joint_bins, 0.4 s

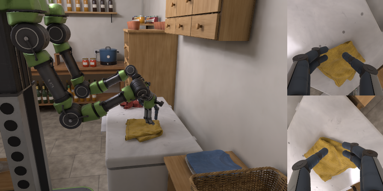R joints -4 13 103 31 -76 136, 616 -122 986, 20 6 -98, -64 -75 -18, 33, tips 0 -26 145, 12 25 147, -12 25 147. L joints -3 12 105 30 -75 137, 613 130 986, 20 -6 -98, 65 -73 18, 34, tips 0 26 146, 12 -25 147, -12 -25 147. Torso joints 688. Base. Camera 416 -1146 1484, 13 94 -32, 99 -14 1

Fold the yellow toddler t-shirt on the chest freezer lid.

129 123 134 129 126 128 67 128 128 128 128 128 128 128 128 128 129 123 134 128 126 128 69 128 128 128 128 128 128 128 128 128 128 128 128 128
